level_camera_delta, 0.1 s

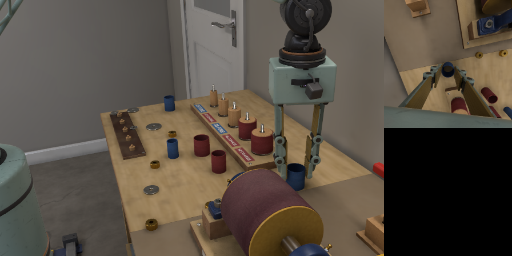R 205 447 759, 0 100 0, -100 0 5, 42. Base. Camera 1300, -3 41 91, 100 6 0

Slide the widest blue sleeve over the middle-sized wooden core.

R499479501500500500498 B500500500
